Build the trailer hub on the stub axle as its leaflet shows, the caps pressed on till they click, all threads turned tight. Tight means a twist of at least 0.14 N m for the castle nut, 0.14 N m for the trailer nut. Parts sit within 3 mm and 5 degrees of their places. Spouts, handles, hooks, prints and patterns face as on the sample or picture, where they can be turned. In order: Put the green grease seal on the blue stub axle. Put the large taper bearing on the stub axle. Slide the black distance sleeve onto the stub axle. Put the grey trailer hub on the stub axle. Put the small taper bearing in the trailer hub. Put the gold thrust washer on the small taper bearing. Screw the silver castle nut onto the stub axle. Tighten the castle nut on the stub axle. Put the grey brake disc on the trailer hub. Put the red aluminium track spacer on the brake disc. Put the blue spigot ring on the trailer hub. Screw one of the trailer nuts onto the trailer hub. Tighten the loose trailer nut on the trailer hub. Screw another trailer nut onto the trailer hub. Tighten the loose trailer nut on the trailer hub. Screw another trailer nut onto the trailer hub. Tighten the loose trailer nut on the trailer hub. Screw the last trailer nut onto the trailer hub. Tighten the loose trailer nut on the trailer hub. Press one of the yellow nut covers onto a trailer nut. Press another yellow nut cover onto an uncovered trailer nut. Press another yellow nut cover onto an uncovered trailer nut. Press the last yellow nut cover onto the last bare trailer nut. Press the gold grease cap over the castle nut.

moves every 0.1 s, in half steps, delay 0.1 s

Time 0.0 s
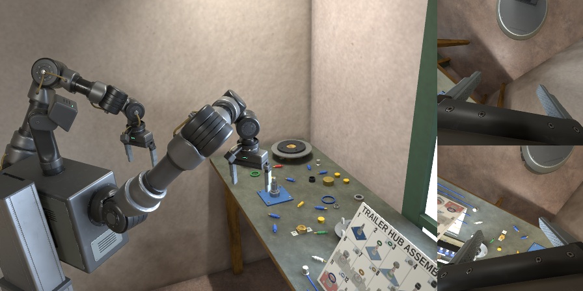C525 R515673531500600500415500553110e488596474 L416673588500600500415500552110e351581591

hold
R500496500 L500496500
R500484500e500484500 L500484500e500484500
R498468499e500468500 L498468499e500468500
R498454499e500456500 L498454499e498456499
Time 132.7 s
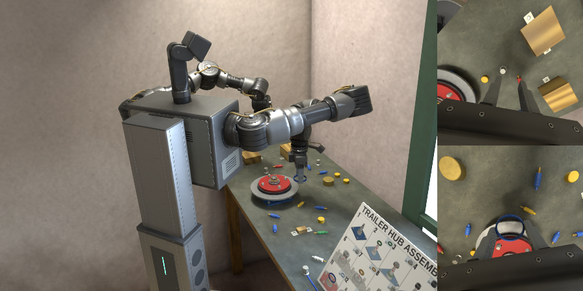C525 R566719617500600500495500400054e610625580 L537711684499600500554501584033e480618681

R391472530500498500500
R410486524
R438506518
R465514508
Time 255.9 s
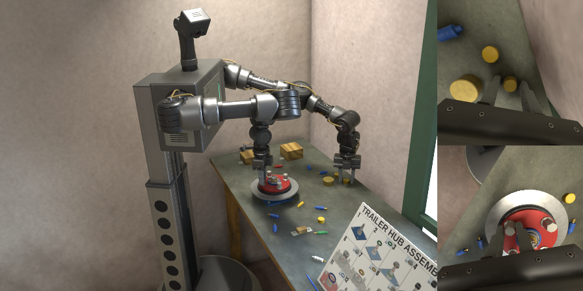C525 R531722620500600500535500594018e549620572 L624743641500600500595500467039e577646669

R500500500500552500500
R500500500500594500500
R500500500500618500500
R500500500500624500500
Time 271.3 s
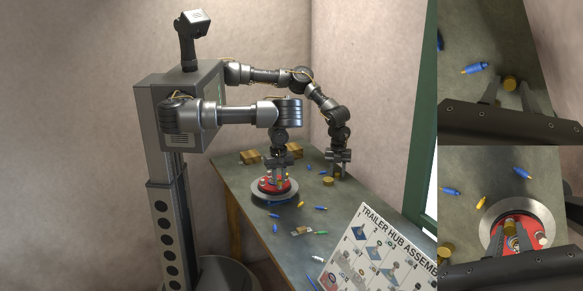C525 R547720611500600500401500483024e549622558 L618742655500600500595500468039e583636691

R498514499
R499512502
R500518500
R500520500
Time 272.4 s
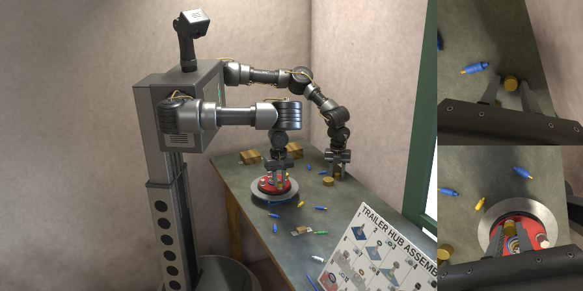C525 R547722611500600500401500483024e549624558 L618742655500600500595500468039e583637690

hold
hold
L502500501
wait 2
L503502500500500500479
hold
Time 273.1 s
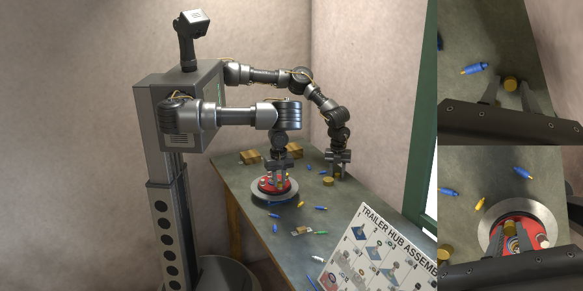C525 R547722611500600500401500483024e549624558 L618742655500600500595500468039e583637690

hold
hold
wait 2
R499514502 L502500501500500500493
R499504502 L502500501500500500504
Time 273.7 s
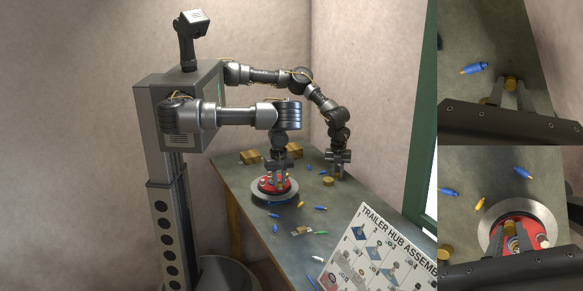C525 R547722611500600500401500483024e549624558 L618743655500600500595500468024e583637690

R499500502
hold
R500502500500500500510 L497486498
R500502500500500500509 L494462498
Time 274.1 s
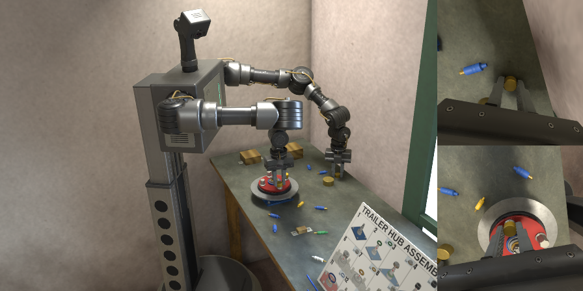C525 R547722611500600500401500483024e549624558 L619742655500600500595500468024e583637691

L476440495499502502500
L447432488
L414438482500504500500
L389450476502504501500e501460526
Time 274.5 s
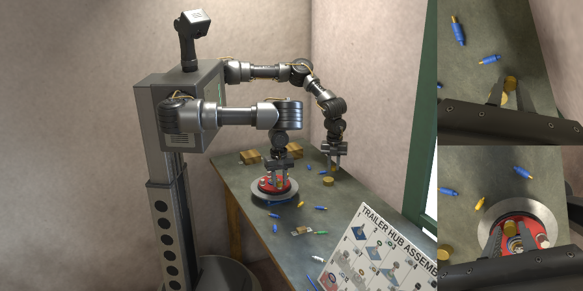C525 R547722611500600499401500483033e549624558 L611730653500600500594500467024e584629696

R498488499 L375460470500504503500
R500470500 L372466468500504503500
R505460486 L368470470
R515458466 L370470471500504500500e502488470
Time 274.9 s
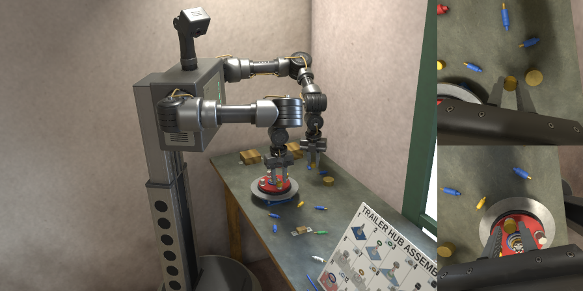C525 R547718611500600500401500483033e549622558 L586722648500600500593500464024e584622700

R526464437500500500507 L366468469500504500500e504486451
R536476410 L366468466500504503500
R544488393 L370472467500504503500
R547496388 L372480468500504503500
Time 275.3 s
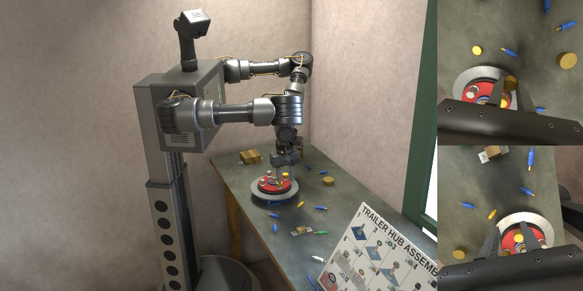C525 R553711597500600499402500483040e547615546 L560715642501600499592499462024e584620692

R547498393 L392496475502504501500e487486393
R546498397 L425514484e485488409
R539498410 L459522492e488502452
R530498432e480490460 Le496510485
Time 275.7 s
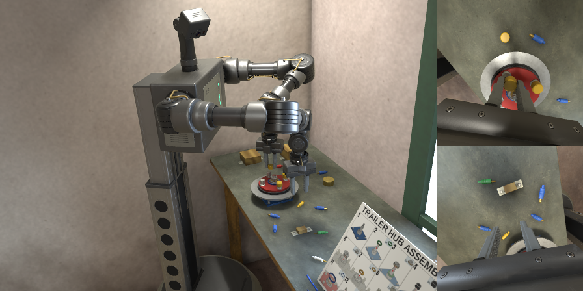C525 R563711575500600500401500483040e541613529 L540715637501600500592500460024e582618672

R518498461
R509496484
hold
hold
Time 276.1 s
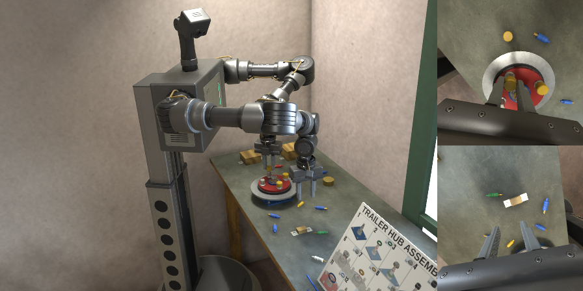C525 R566711568500600500402500483040e538612523 L539716637500600500592500460024e582619670

hold
hold
hold
L498504499
R500500500 L498508496
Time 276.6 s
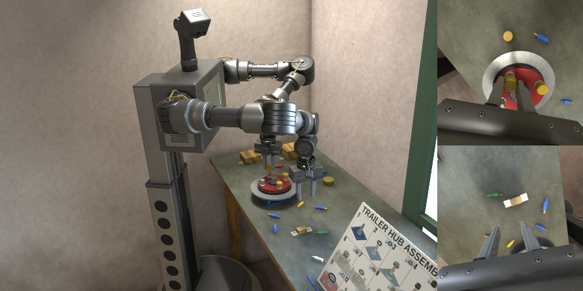C525 R566711568500600499401500483040e538612523 L539716637500600500592500460024e582619670

L498516499
L500522500
L500524500
L500520500
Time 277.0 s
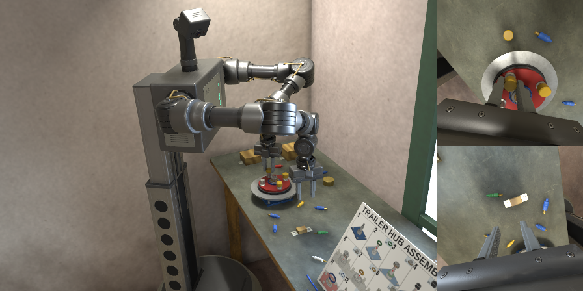C525 R566711568500600499401500483040e538612523 L539719637500600500592500460024e581622670

L500516500
L500512500
L500516500
L500518500
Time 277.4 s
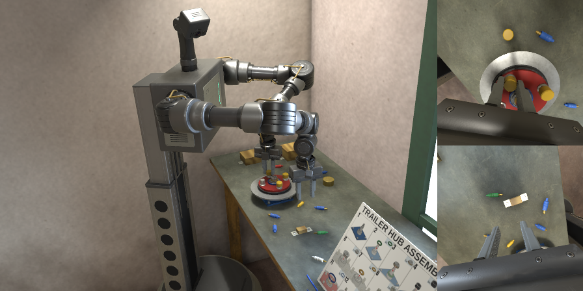C525 R566711568500600499401500483040e538612523 L539722636500600500592500460024e581625670

L500520500
hold
hold
L500510500
L500504500
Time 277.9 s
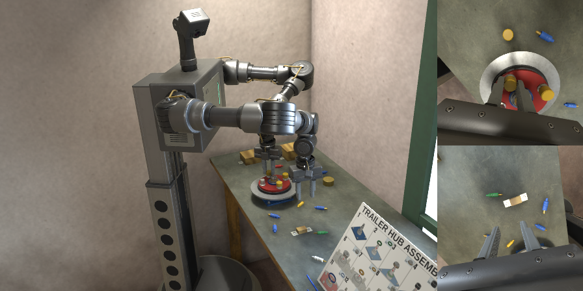C525 R565711568500600499401500483040e538612523 L539722637501600500592499460024e581625670

L500502500
L500502500499500502510
L500502500499500502509
hold
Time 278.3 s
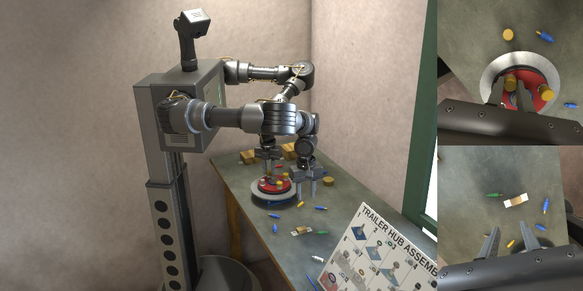C525 R566711568500600499401500483040e538612523 L539722636500600500592500460024e581625670

hold
hold
hold
L499496502
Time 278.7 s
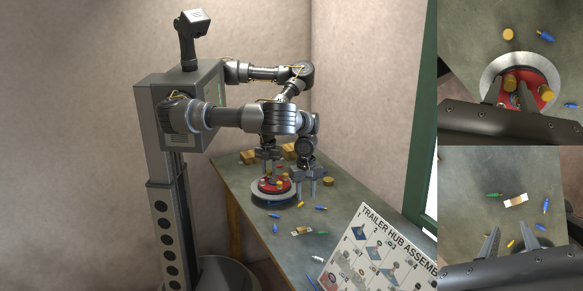C525 R566711568500600499401500483040e538612523 L539722636500600500592500460033e582625670

L499482502
L501468506
L503472522501502498500
L506490546500504500506
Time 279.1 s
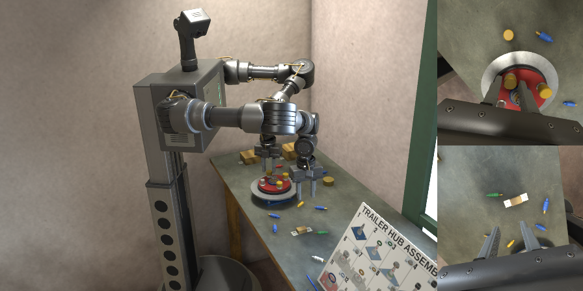C525 R566711568500600499401500483040e538612523 L539719637500600500592500460033e582622671

L511516573500506500500e510510567
L512538588500506500500e510536587
L511560580500506500500e506556586
L508572560500506500500e497570575
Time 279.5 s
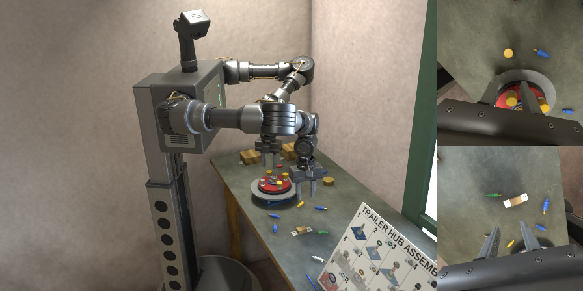C525 R566711568500600500401500483040e538612523 L541721650500600500590500457039e584624683

L504572535500506500500
L501558516
L500532503
L500512500
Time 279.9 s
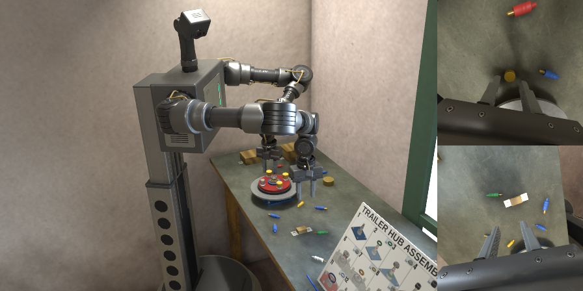C525 R566711568500600499401500483040e538612523 L542734659500600500588500453039e583637695

hold
hold
hold
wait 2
L497498498
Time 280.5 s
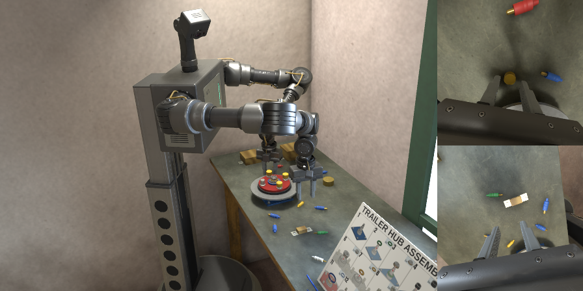C525 R566711568500600499401500483040e538612523 L542736659500600500588500453039e583638696

hold
hold
hold
L500516500
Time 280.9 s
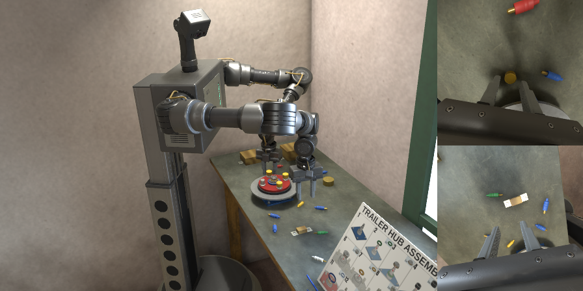C525 R566711568500600499401500483040e538612523 L542736658500600500588500453039e583638695

L502532501
L500536503
L502528501501500498500
L500516500
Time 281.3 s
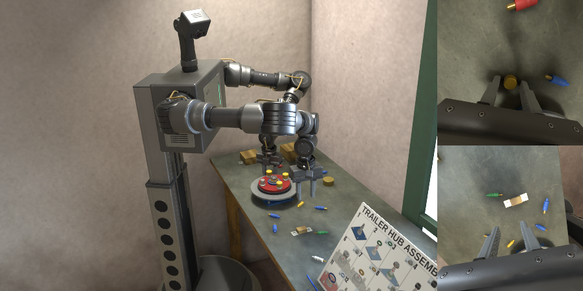C525 R566711568500600499401500483040e538612523 L542741659500600500588500453039e582643696

hold
hold
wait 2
L500500500500500500479
hold
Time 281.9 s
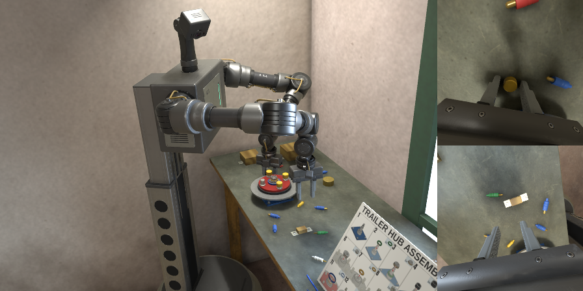C525 R566711568500600499401500483040e538612523 L542743658500600500588500453039e581645696

hold
hold
hold
L500500500500500500493
L500484500
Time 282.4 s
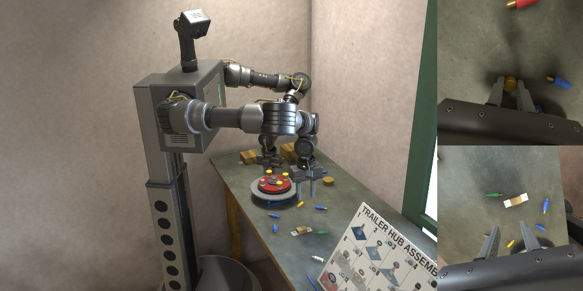C525 R566711568500600499401500483040e538612523 L542743658500600500588500453024e581645696

L500458500499500502504
L494432495499502502500
L487414488
L472412474
